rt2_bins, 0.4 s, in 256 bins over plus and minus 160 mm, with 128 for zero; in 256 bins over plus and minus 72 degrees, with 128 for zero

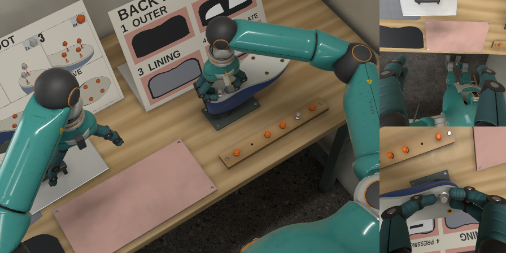R 565 -167 138, 0 1 -100, 22 98 1, 20, tips 0 -19 129, 12 18 131, -12 18 130. L 455 224 358, 0 0 -100, 0 -100 0, 126, tips 0 75 145, 12 -74 147, -12 -74 147. Base. Camera -151 303 1386, 46 -24 -85, -52 -86 -4

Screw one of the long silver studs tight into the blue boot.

0 128 128 128 128 128 217 213 128 128 128 128 128 128 128 128 128 128 128 128 128 128 128 0 128 128 128 128 128 128 128 128 128 128 128 128
